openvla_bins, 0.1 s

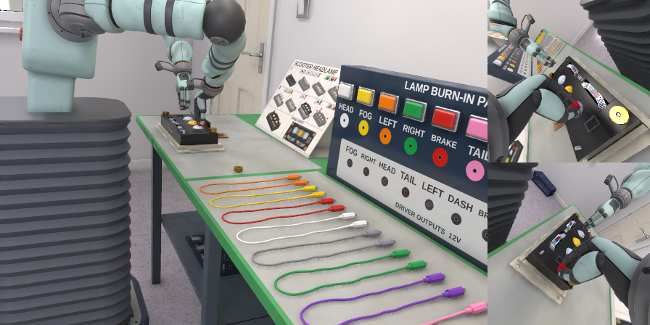R -130 -124 1269, -7 95 31, -38 -31 87, 7, tips 13 30 104, 18 48 105, 3 50 105. L -213 -195 1457, -6 95 31, -39 -31 87, 7, tips 13 -28 104, 17 -47 105, 4 -48 105. Base. Camera 381, 7 -95 -31

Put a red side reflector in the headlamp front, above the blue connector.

128 128 128 128 128 128 0 128 128 128 128 128 128 128 128 128 128 128 128 128 128 128 0 128 128 128 128 128 128 128 128 128 127 137 128
